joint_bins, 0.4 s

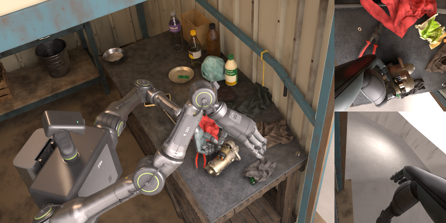R joints 118 1 38 12 -115 31, 703 97 657, 0 0 -100, 100 0 0, 114, tips 18 -13 147, 25 124 148, 5 125 149, -15 125 145, -33 123 122. L joints -13 70 129 52 -60 -153, 509 510 95, 94 -15 -30, 30 -3 95, 0, tips 21 -44 128, 23 -64 130, 8 -54 75, -12 -51 67, -26 -50 61. Torso joints 679. Camera 902 -801 1727, -32 64 -70, 94 33 -13

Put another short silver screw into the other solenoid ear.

128 128 128 128 128 128 255 128 128 128 128 128 128 128 128 128 128 128 128 128 128 128 128 129 127 129 129 127 0 128 128 128 128 128 128 128 128 128 128 128 128 128 128 128 128
